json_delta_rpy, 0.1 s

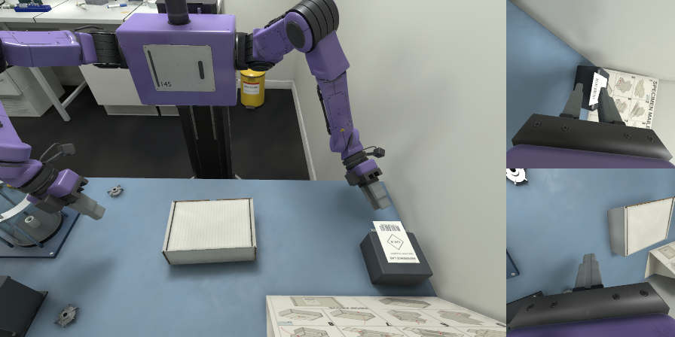R 554 -149 153, -2 42 -91, -6 91 42, 0. L 489 579 94, 79 42 -45, 50 0 87, 30. Base. Camera 876 211 655, -68 2 -73, 1 100 2

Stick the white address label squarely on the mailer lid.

{"left": {"position": {"x": 9.4, "y": -0.7, "z": 0.5}}}
